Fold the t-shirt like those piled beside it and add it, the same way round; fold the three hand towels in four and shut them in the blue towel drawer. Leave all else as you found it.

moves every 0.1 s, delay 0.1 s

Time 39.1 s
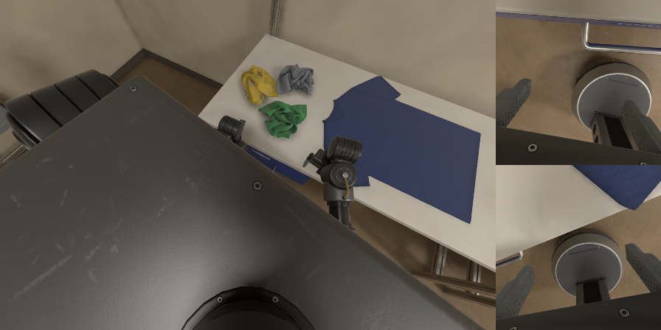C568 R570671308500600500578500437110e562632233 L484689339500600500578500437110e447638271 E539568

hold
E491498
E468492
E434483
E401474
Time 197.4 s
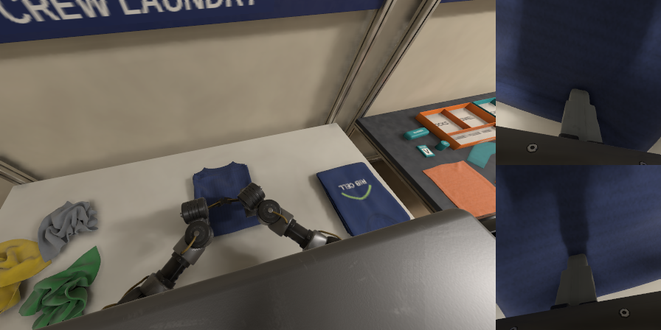C554 R498691329493597525475474593000e563642269 L453691316493596525525526407000e430642237 E486554

L501502496 B443500500
B437500500
B433500500
B431500500
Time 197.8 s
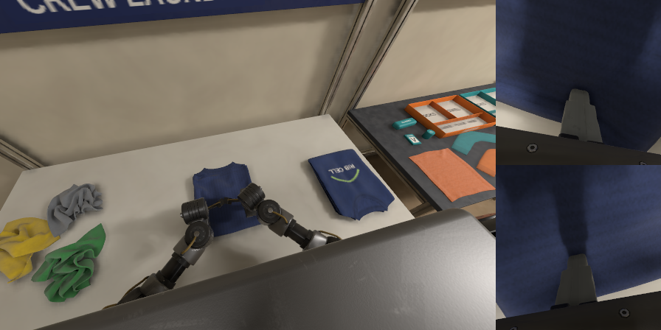C554 R498691329493597525475474593000e563642271 L453691317493596526525527407000e430642239 E486554

B431500501
B435500501
B440500500
B446500500
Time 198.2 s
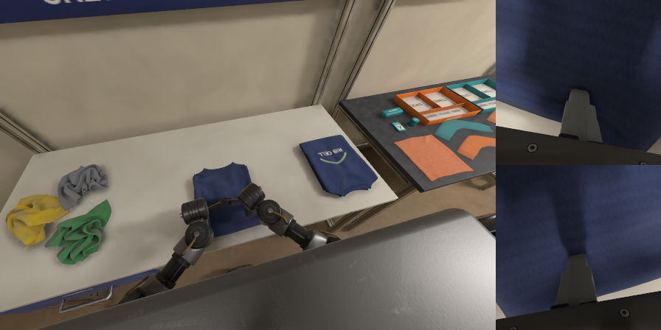C554 R498691330493596525475474593000e562642272 L452691317493596526525527407000e430642239 E486554

B454500500
B464500500
B475500500
B487500500
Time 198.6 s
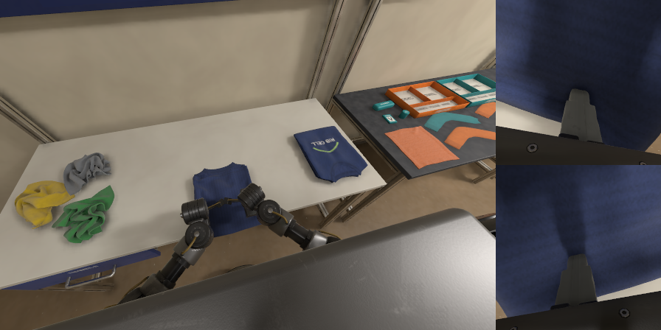C554 R498691330493596525475474593000e563642271 L452691317493596526525527407000e430642238 E486554

hold
hold
hold
hold
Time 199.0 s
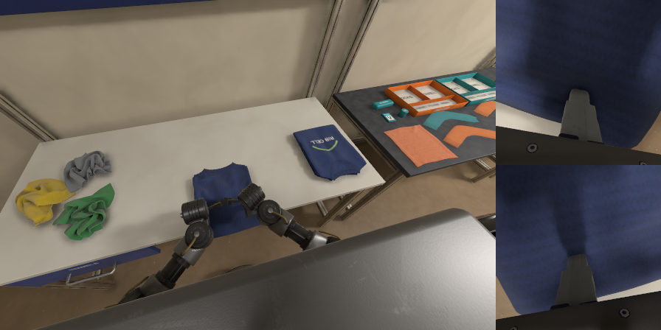C554 R498692329493597525475474593000e564642268 L453692316493596525525526407000e431642235 E486554

R500500500 L500500500
R500500500500500500510 L500500500500500500510
R500498500501500500506 L500498500501500500506
R501496500502500500510 L500496499502500500510
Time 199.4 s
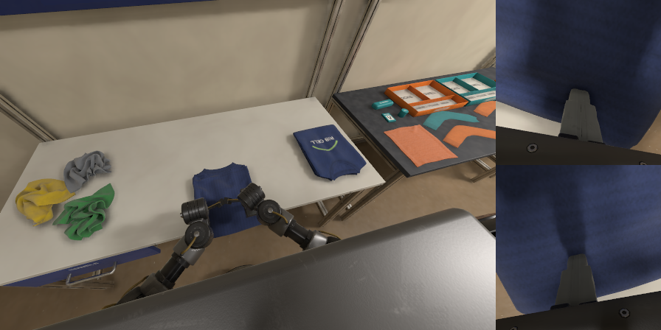C554 R498691329493597525475474593003e563642268 L453691317493596526525527407005e430642236 E486554

R502490499504500501500 L500490498503500501500
R502483498506500502518 L499483498506500502518
R503478497508500502500 L499478497508500502500
R503477495510500503512 L499478493510500502509
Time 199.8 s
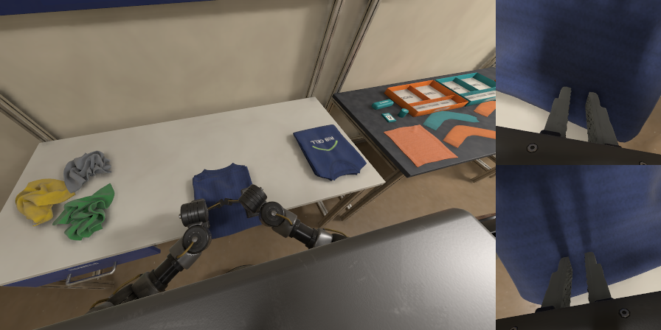C554 R499686328492595531475468591020e568641270 L453686316491595531525533409020e424641237 E486554

R504482493512499504500 L499482491512501502500
R504487491513497506500 L500488489514502501500
R505494492510497505500 L500493491511502500500e476489510
R504498495 Le498498502
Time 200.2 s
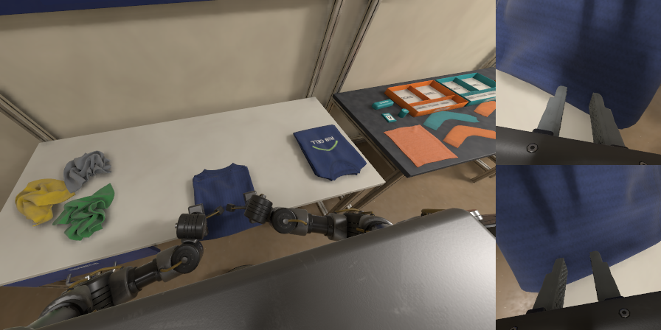C554 R501680326485588546476452584029e583634286 L452680312490588547523548415029e405635244 E486554

R501501498 L501499498e514506496
R500501499500500501500 Le520509492
R500500499500500501509 L500501499500500500510e521510490
R497497498502499502500 L500500499502501501500e516509485
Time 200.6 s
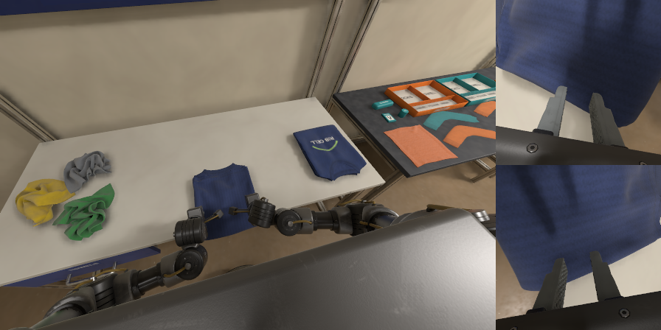C554 R501680325483586548476450583029e587630293 L453680311491587549522550416029e407636244 E486554

R496497494504498503500 L500500496505501501500e509508479
R501497494505499503500 L500498494507501501500e503506475
R499498490505499504500 L499498493507501500500e499505474
R500498489505498504500e472453563 L499497493507502500500e497503475
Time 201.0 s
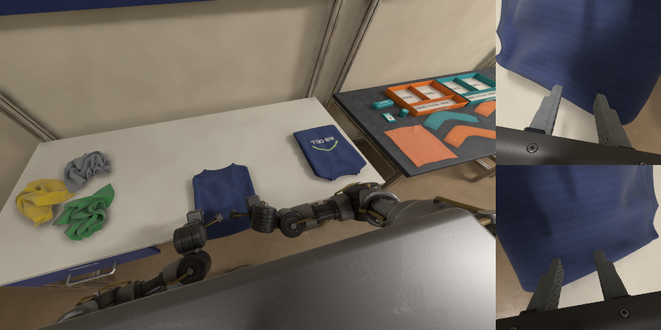C554 R501679323480583552477445580038e587623305 L452679310490583555521555419039e411639236 E486554

R507498495506498502500e466451558 L500497493507502500500e496503478
R510499501e479472531 L500498495
R506500500e492497504 L500499498
Re499511491
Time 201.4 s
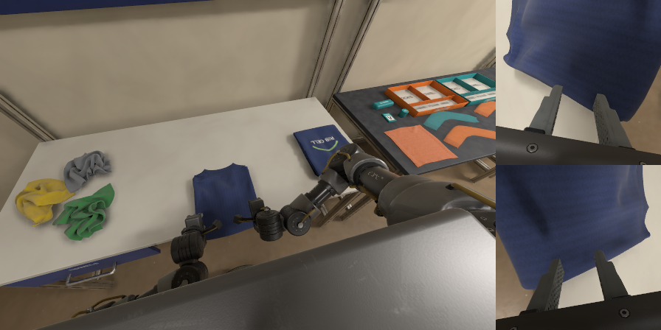C554 R503678322476579557477439576038e576606326 L453678307492579560519561423039e411639228 E486554

Re497511491
R500500500e495511491
Re494512490
Re495513489
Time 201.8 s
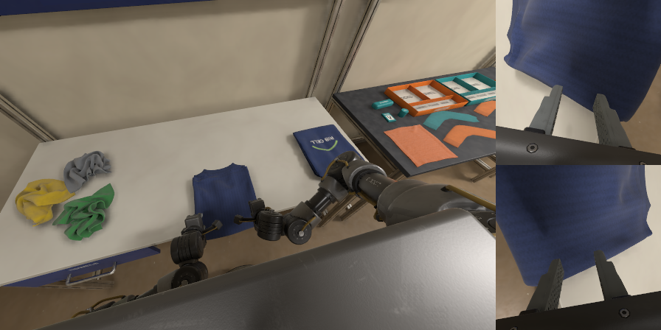C554 R503678321476579556477439576038e575610322 L452678308492579561519561423039e410639228 E486554

Re496514487
Re498516484
Re501518480
Re504520476
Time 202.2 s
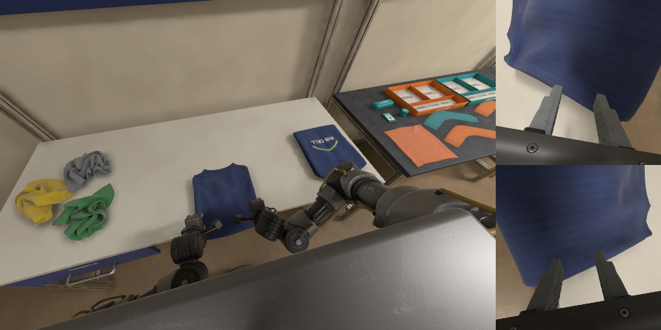C554 R503678321476579556477440576038e575616317 L452678308492579561519561423039e410639228 E486554

Re507521472
Re509523467
Re511523463
Re510522461
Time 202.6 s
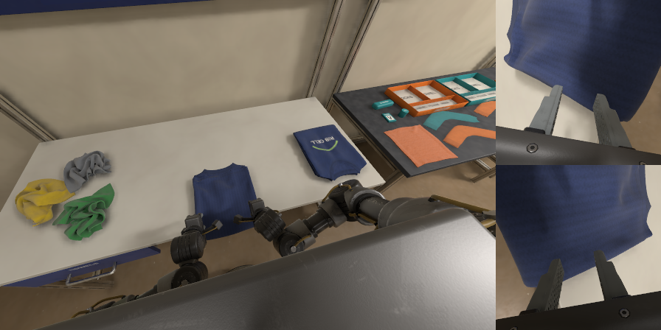C554 R503678321476580556477440576038e578624306 L452678308492579561519561423039e410639228 E486554

Re509521459
Re506520457
R499500500e504519455
Re501518454
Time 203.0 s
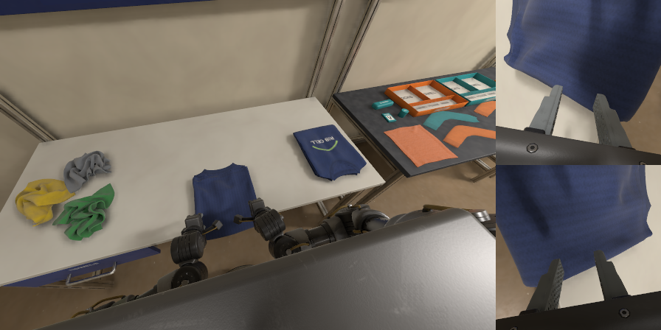C554 R503678321477580556477440576038e581632291 L452678308492579561519561423039e410639228 E486554

Re498516453
Re495515451
Re491513450
R500500499501500501509e488511450 L500500500500500500509
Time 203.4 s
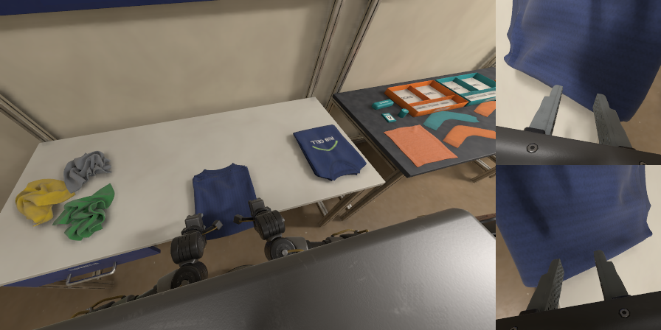C554 R503678321476580556477440576038e581639273 L452678308492579561519561423039e410639228 E486554

R504498495506499503500e503505455 L500499493506501500500e496501484
R508496487512498506519 L500496485513502500518e491499463
R511494480516496509500 L500494477518504500500e485496453
R510493477517496510514 L502493475520505500512e481493458
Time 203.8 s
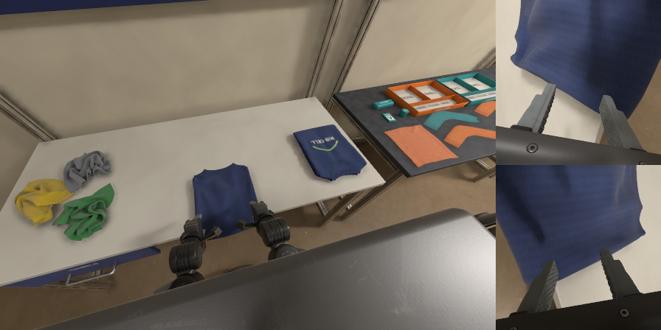C554 R505678318472573563479432570057e582641255 L452678304493573568518568429057e409640222 E486554

R509494478518495510500 L502494476520505501500e480492466
R507494481518495510503 L502495479520504500503e484491473
R507497481516496508500 L502497480518503501500
R507501481513498506504 L503501480514502502503
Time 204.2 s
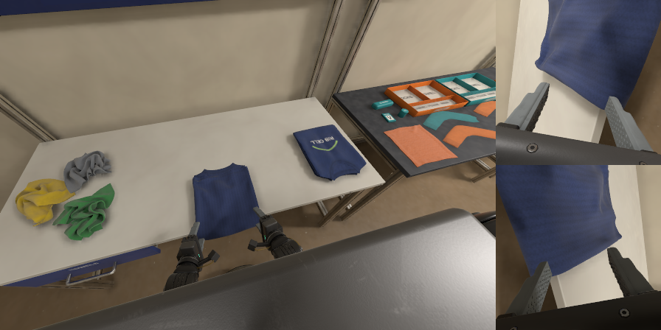C554 R508675311459552575485415551069e597637249 L453675295497552585514585449069e403637208 E486554

R507505481511500504500 L503505480512501502500
R507509482510500503503 L503509481511500503504
R506513483510500503500 L503513481510500503500e512501482
R506515486511500503503 L503514484510500503503e514502484
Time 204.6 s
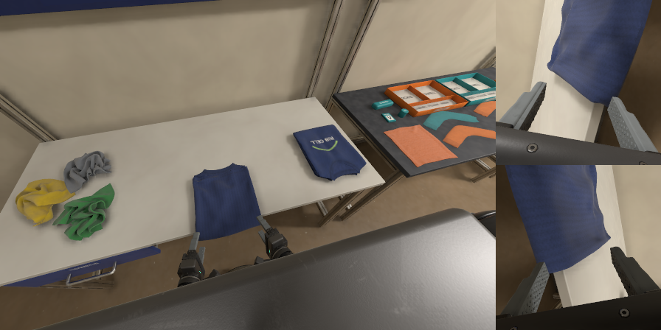C554 R511678303456536582490407536076e600634241 L454678287496536593510593465076e404636199 E486554

R504516488511500503500 L502515488510500503500e516502486
R503515492510501503500 L501515493511499503500e521503487
R501515497510503502500 L500516497510498503500e528504488
R501516500510505502500 L499516499510496503500e535506489
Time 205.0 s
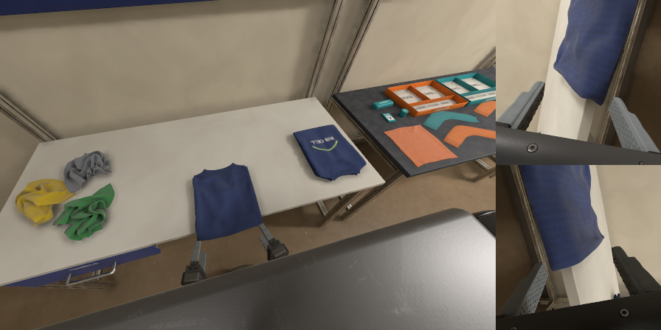C554 R513684299456522587494403522079e595636237 L455684284494522597506597478079e412637194 E486554

R500516502510506502500 L499516501509494503500e539507496
R499516503510506502500 L499516503509494503500e543508500
R498515504509505501500 L499514505509494503500e542506505
R498513505507505501500 L500513505507495503500e539505506
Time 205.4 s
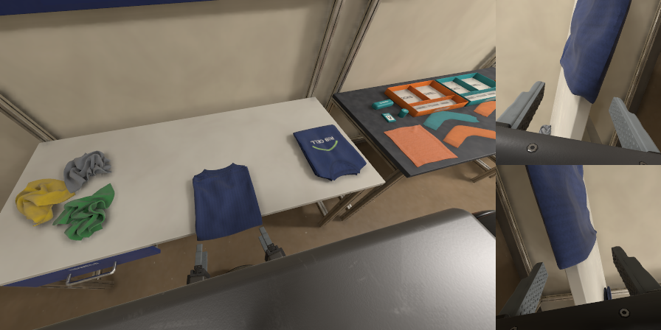C554 R512689300461510592498401510079e585639234 L455689284487510599503599490079e424639193 E486554

R498509504505504500500 L500510504505496502500e530503507
R498506502503502500500 L500507502e519501506
R499503501502501500500 L500504501501499501500e510500504
hold
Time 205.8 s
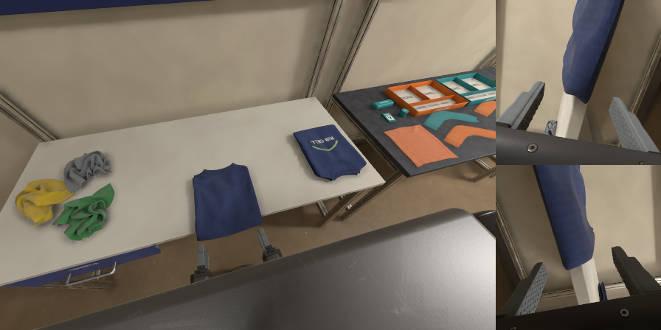C554 R512693301465504594499400504079e574641232 L455693285483504598501600496079e436641195 E486554

hold
hold
R500501503 L499500503
R498501507 L498500507
R496501513 L497501512
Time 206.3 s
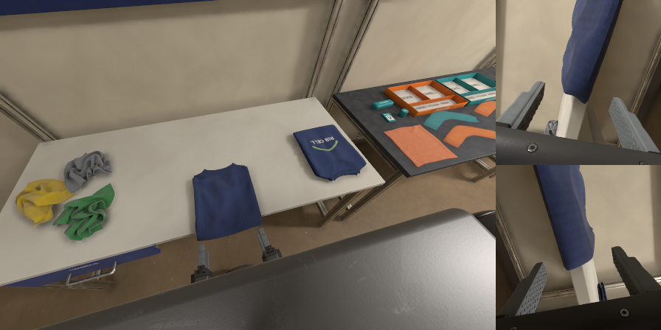C554 R512693301465503594499400503079e572641232 L455693286482504598501600496079e437641196 E486554

R495502516 L497502516
R495503518 L496502519
R494503519 L496502520
R494502519 L496503520
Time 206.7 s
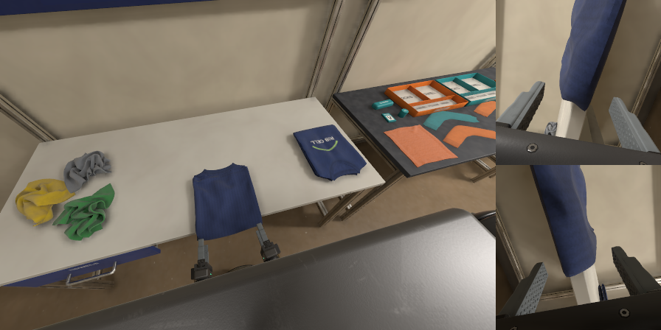C554 R510694307465503594499400503079e571642235 L453694291482504598501600496079e437641200 E486554

R494502518 L496503519
R496502514 L497502514
R497501510 L498501510
R499500505 L499500505
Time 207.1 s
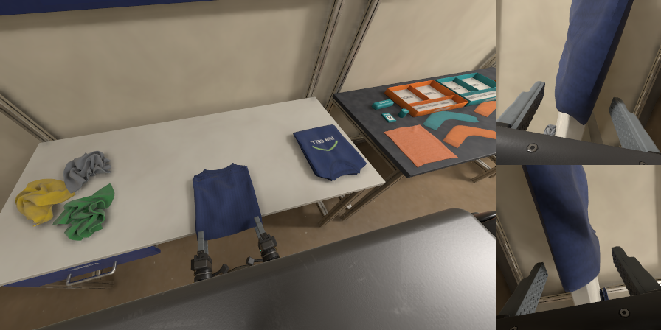C554 R508695314465503594499400503079e568642240 L452695299482504598501600497079e437642205 E486554

hold
R500500500
hold
hold
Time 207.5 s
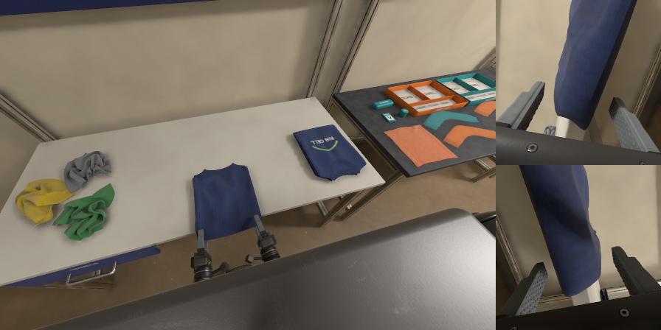C554 R507695315465503594499400503079e568643241 L451695300482504598501600496079e437642206 E486554

R500500500500500500489 L500500500500500500489
R500499500500500500477 L500499500500500500477
hold
R500498499500500500470 L500499499500500500481
L500499499
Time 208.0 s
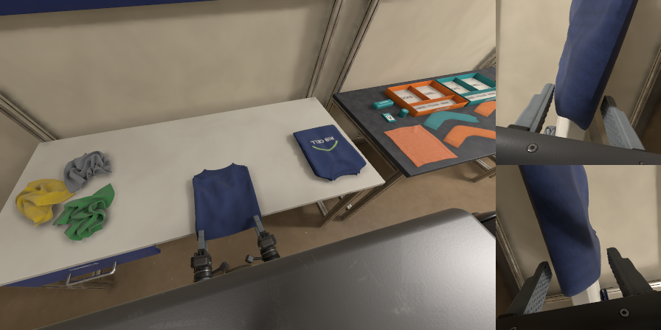C554 R507695315465503594499400503054e568642240 L451695300482504598501600496050e436642206 E486554

R500498500500500500487 L500498500500500500489
hold
R500499500500500500490 L500499500500500500490
R500499500 L500499500
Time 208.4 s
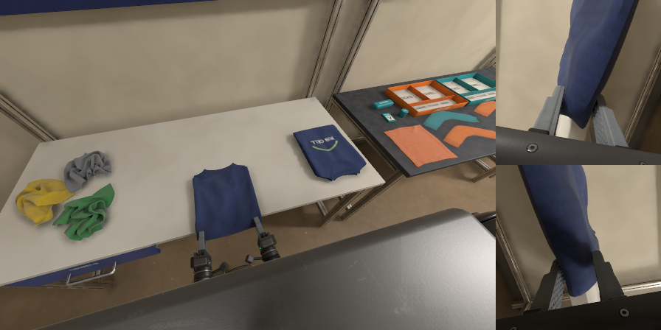C554 R507694315465504594499400503034e569642240 L451694300482504598501600496034e436642205 E486554

R500498500500500500490 L500499499500500500490
R500498500500500500490 L500499499500500500490
R500499500500500500492 L500499499500500500492
R501499500500500500492 L500498500500500500492
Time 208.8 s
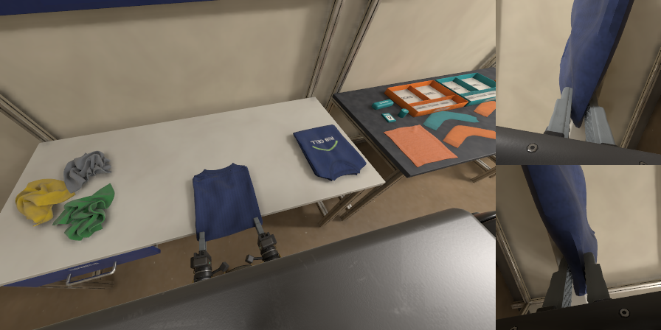C554 R507693315465503594499400503016e569642240 L451694300482504598501600496016e436642205 E486554

R500499500500500500492 L500498500500500500492
R500499500500500500493 L500499500500500500495
R500500500500500500494 L500500500500500500495
R500500500500500500495 L500501501500500500495
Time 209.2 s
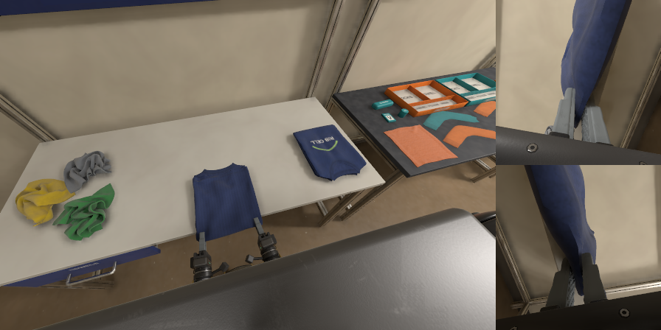C554 R507693315465503594499400503011e569642240 L451693300482504598501600496009e435642205 E486554

R500501500500500500495
hold
L500500500
hold
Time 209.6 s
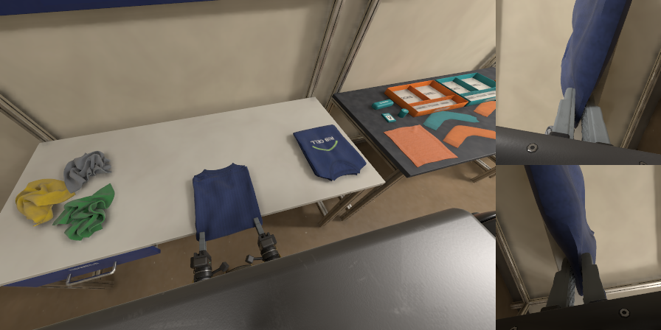C554 R507693315465503594499400503010e569642240 L451693300482503598501600497009e435642205 E486554

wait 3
R500497500499500500500 L500497500
R500493500498500500500 L500493501499500499500
R500486501496500499500 L499487501497500499500
R500480502495500499500 L499480502495500498500
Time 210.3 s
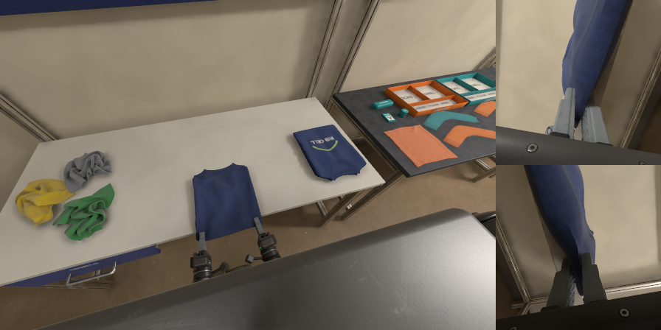C554 R507692315465504594499400504010e571642240 L452692300482504598501600496009e434642204 E486554

R499473503493500498500 L499472503493500498500
R498468505492499498500 L499467505493501498500
R498464507492498498500 L499465508493502498500e468495498
R497464510493497499500 L498464510493503497500
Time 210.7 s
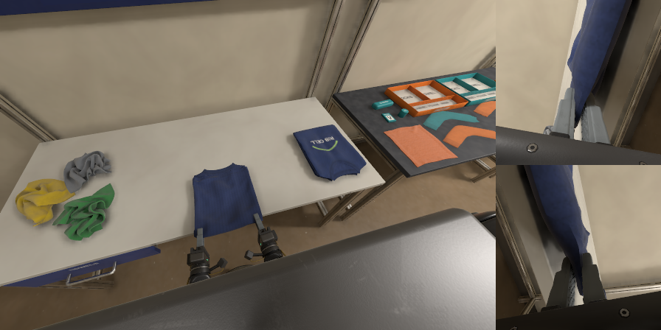C554 R507682316466513593496401513010e582641242 L451682301482513598503599487009e423641200 E486554

R496464513493496499500e522495519 L496463514493503497500
R496464516493496499500e517496521 L495464515493503497500
R496464518492497499500e513497521 L495464518493503497500
R495465519492497499500e508498520 L495465519493504497500
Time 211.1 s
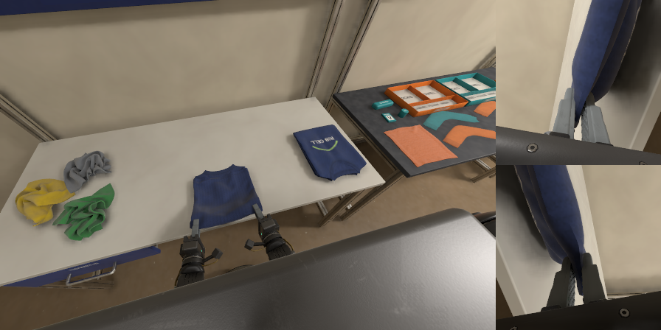C554 R506668321462523590494403523010e591639249 L450668306487523596506597477009e413639201 E486554

R495465521492497500500e504498523 L494465521493504497500
R494466522493497500500 L494467522493504497500
R494467523493497499500 L494467523493503497500
R494469523493497499500 L494469522493503497500
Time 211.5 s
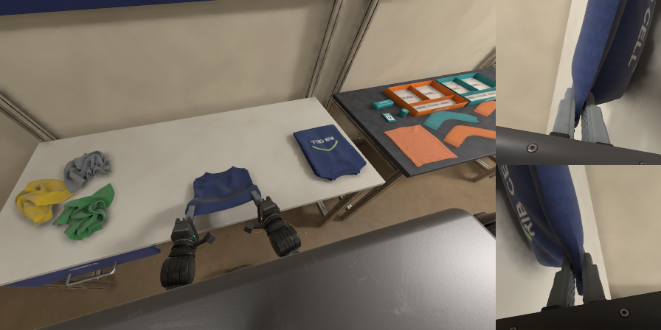C554 R504655329459533585492406532010e593638257 L448655313493533594509594468009e407638208 E486554

R494469523493497499500 L494468523494502497500
R493470523493498499500 L493470524494501498500
R493471525494500499500 L493471526495500498500
R493472528495500499500 L493472527495500498500
